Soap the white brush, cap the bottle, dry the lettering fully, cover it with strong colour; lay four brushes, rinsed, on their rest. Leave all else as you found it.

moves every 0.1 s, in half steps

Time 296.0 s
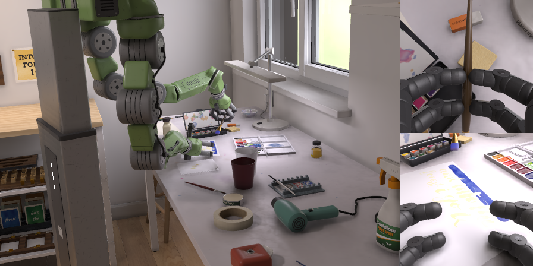C516 R492658742541537584590500456046t518469631i518531631m482531631r482469631e453621616 L520646813519584551591504459002t518509630i518492631m482491630r482510630e445597737

L490492442504478496500
L483496415504480496500
L479500391
L475506376501496501500
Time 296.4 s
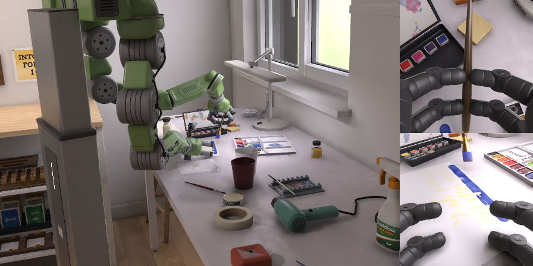C516 R492658742541536584590500456046t518469631i518531631m482531631r482469631e453621616 L516645792516582556595503470002t518509630i518492631m482491630r482510630e439603726

L472508367
Re500508500 L475508370499500501500e448508445
L478508384
L482508405
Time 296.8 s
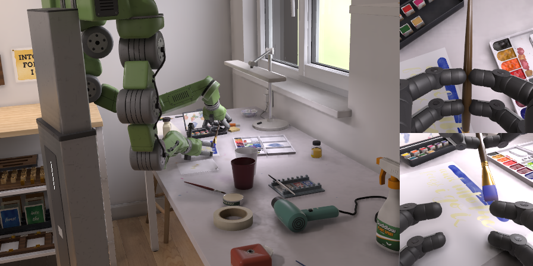C516 R492658742541536584590500456046t518469631i518531631m482531631r482469631e453621616 L510646766515581556595503470002t518509630i518492631m482491630r482510630e428605714

L489520446
L497530483
L501526501
Rm500504502 L501516504
